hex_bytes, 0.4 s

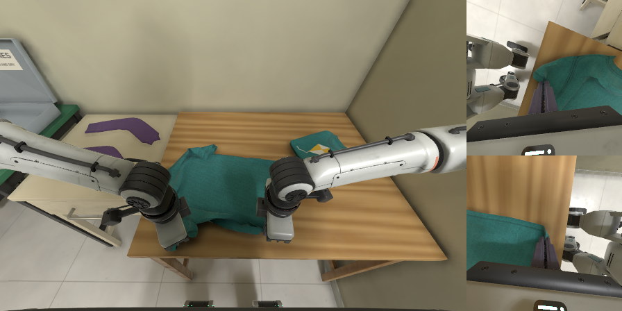R 99 509 165, 1 100 0, -9 0 -100, 3. L -141 504 150, 0 100 -1, -47 1 88, 3. Base. Head 0 49. Camera 542, 0 75 66, 100 0 0

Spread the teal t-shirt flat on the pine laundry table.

80C8248088037F5821F758477F08057FD7FE857FAA800800800800800
